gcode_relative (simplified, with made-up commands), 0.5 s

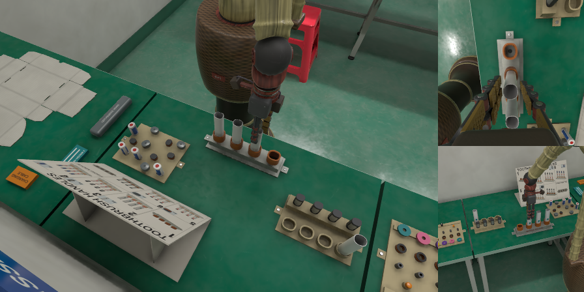R 439 281 148, -1 0 -100, 100 5 -1, 38. Base. Camera 895 424 787, -47 -29 -84, -50 86 -2

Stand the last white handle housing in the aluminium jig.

G91 G1 X1.3 Y1.5 Z34.7
